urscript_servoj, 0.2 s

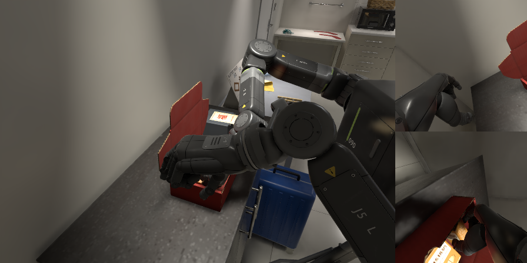R joints 106 16 -113 106 60 -57 17, 482 1 45, 47 -40 -79, 32 91 -27, 22, tips 15 20 125, 15 70 126, 6 45 62, -10 43 56, -22 42 51. L joints 86 58 -54 111 64 -76 37, 522 246 271, 34 -7 -94, -92 19 -35, 41, tips 15 -8 125, 15 -85 126, 6 -44 74, -10 -40 66, -22 -39 60. Torso joints 379. Base. Camera 489 569 587, 3 -84 -54, -100 -5 2
servoj([1.8511, 0.2861, -1.9666, 1.8467, 1.0493, -0.9963, 0.2942]) # right
rq_move(195) # right
set_thumb([0.015, 0.020, 0.125]) # right
set_index([0.015, 0.070, 0.126]) # right
set_middle([0.006, 0.045, 0.062]) # right
set_ring([-0.010, 0.043, 0.056]) # right
set_little([-0.022, 0.042, 0.051]) # right
servoj([1.5047, 1.0127, -0.9449, 1.9354, 1.1146, -1.3237, 0.6522]) # left
rq_move(146) # left
set_thumb([0.015, -0.008, 0.125]) # left
set_index([0.015, -0.085, 0.126]) # left
set_middle([0.006, -0.044, 0.074]) # left
set_ring([-0.010, -0.040, 0.066]) # left
set_little([-0.022, -0.039, 0.060]) # left
set_torso([0.379])
set_base([0.000, 0.000, 0.0000])

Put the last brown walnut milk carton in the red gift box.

servoj([1.8607, 0.2890, -1.9616, 1.8495, 1.0612, -1.0029, 0.2887]) # right
rq_move(192) # right
set_thumb([0.015, 0.019, 0.125]) # right
set_index([0.016, 0.072, 0.126]) # right
set_little([-0.021, 0.041, 0.051]) # right
servoj([1.5050, 1.0130, -0.9447, 1.9364, 1.1145, -1.3241, 0.6528]) # left
rq_move(145) # left
set_index([0.015, -0.086, 0.126]) # left
set_ring([-0.011, -0.040, 0.066]) # left
set_little([-0.021, -0.039, 0.059]) # left
